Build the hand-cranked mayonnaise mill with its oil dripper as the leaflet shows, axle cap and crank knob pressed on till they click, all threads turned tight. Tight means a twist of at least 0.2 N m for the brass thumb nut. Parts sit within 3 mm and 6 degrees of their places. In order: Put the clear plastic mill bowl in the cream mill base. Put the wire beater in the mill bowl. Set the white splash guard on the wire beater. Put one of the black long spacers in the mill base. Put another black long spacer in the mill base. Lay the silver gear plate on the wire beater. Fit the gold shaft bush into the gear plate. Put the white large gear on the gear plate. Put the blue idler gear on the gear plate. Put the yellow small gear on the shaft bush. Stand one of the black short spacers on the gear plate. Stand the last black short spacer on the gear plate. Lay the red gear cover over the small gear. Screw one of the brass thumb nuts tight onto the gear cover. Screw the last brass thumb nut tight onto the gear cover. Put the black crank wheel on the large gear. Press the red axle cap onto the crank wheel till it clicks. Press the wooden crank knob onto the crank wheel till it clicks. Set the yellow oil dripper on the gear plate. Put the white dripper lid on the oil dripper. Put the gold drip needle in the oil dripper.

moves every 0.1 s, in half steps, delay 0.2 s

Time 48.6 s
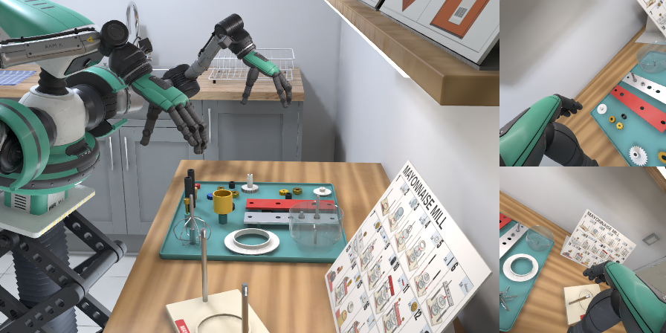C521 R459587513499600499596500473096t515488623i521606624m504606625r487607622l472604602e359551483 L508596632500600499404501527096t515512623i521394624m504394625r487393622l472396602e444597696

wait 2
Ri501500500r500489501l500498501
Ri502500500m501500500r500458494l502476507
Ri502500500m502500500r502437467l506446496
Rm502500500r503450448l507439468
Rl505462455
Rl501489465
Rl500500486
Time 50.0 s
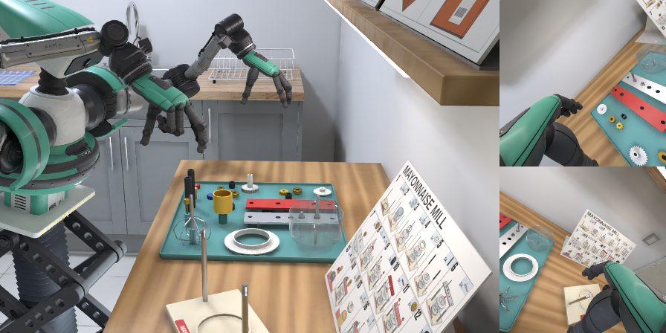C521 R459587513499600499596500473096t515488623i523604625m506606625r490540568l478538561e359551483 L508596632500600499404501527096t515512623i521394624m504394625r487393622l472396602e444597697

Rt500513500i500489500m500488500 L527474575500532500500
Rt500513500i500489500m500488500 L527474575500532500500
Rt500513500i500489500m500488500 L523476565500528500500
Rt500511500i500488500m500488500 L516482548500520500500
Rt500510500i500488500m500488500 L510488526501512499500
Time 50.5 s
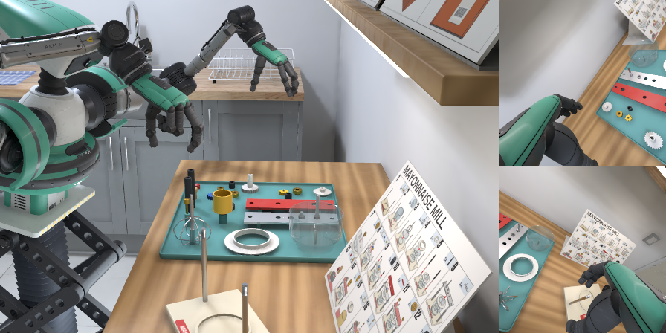C521 R459587514499600499596500473059t515509624i524582626m506584625r490540566l478539560e359551483 L514590648500600499413500549096t515512623i521394624m504394625r487393622l472396602e441596699

Rt500509500i500494500m500489500 L504496510
Rt500508500i500496500m500495500
Rt500503500m500497500
Ri500498500
Rt501507498i499495498m500495498r500500498l500501498 B501504506
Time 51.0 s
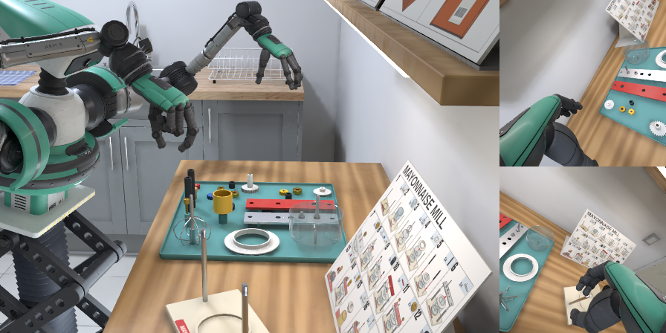C521 R459587513499600499596500473030t515523624i524568626m506568626r490540566l478539560e359551483 L516588655500600500419501558096t515512623i521394624m504394625r487393622l472396602e442595699

Rt500502500i500499500m500499500r500499500l501500500 B505515521
R501498504i500501500m500501500r500500501 L501500504 B509530539
Rr500500501l500500501 L508506515499500501500 B511540552
L509508519 B511544557
B510540553
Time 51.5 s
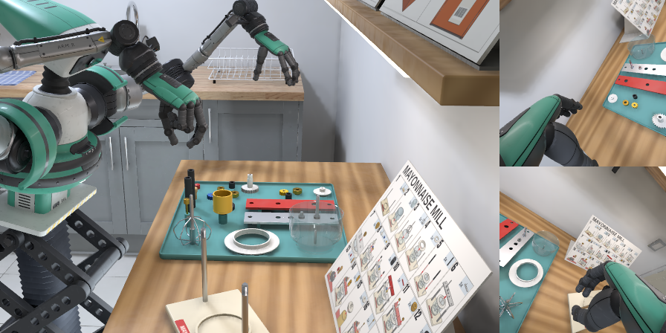C521 R466587522500600500598500478022t515528624i523565625m506565625r490540566l479539560e369551488 L515587667501600501415500553096t515512623i521394624m504394625r487393622l472396602e439595708

B508529540
B504514520
hold
hold
hold
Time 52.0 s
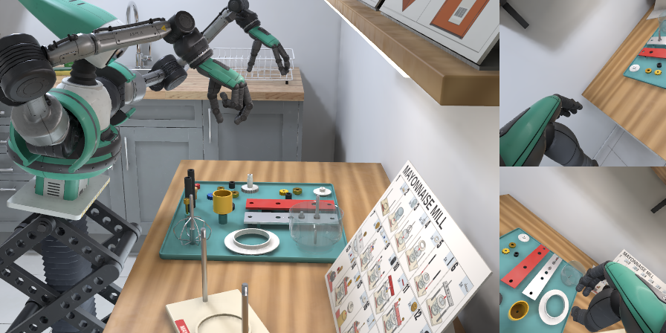C521 R485587558499600498600501493024t515528624i524566625m506567625r490540566l478539560e394551506 L512589708500600499408500540096t515512623i521394624m504394625r487393622l472396602e430595734

hold
hold
hold
hold
L499498496
